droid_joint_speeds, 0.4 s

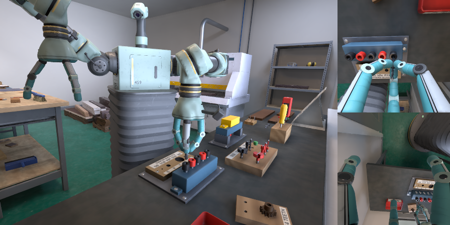R joints -17 133 15 118 -77 78 101, 381 -357 272, 0 0 -100, 0 100 0, 142, tips 0 -82 147, 71 41 147, -71 41 147. L joints 91 -1 -92 58 -123 107 -14, 578 -43 133, 0 0 -100, 78 -62 0, 3, tips 0 8 146, 9 -5 146, -9 -5 146. Torso joints 400. Base. Camera 994 -314 345, -87 44 -22, 44 90 3

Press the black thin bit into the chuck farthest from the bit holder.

[0.00, 0.00, 0.00, 0.00, 0.00, 0.00, 0.00, 0.00, 0.000, 0.000, 0.000, 0.000, 0.000, 0.000, 0.000, 0.000, 0.000, -0.04, 0.01, -0.01, 0.01, -0.01, -0.04, 0.02, 1.00, 0.000, 0.000, 0.000, 0.000, 0.000, 0.000, 0.000, 0.000, 0.000, 0.000, 0.000, 0.000, 0.000]
